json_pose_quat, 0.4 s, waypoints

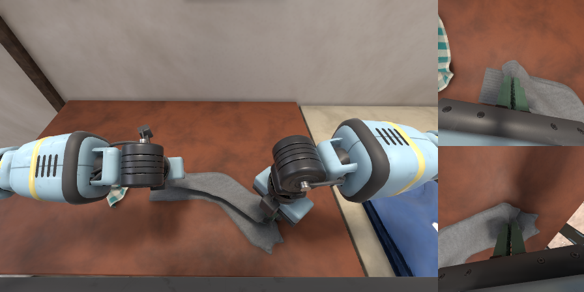R 353 -127 876, -1 0 -100, -78 -62 1, 4. L 465 143 885, 49 6 -87, 10 -100 -2, 4. Base. Head 0 50. Camera 175 0 1342, 64 0 -77, 0 -100 0
{"right": {"position": [0.353, -0.127, 0.876], "rotation": [0.003, 0.900, -0.436, -0.002], "gripper": 0.004}, "left": {"position": [0.465, 0.143, 0.885], "rotation": [0.020, -0.966, -0.044, -0.255], "gripper": 0.004}, "base": [0.000, 0.000, 0.000], "head": [0.000, 0.872]}

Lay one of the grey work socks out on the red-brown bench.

{"right": {"position": [0.327, -0.114, 0.844], "rotation": [0.002, 0.900, -0.436, -0.002], "gripper": 0.006}, "left": {"position": [0.438, 0.149, 0.853], "rotation": [0.020, -0.966, -0.045, -0.255], "gripper": 0.005}, "head": [-0.005, 0.875]}
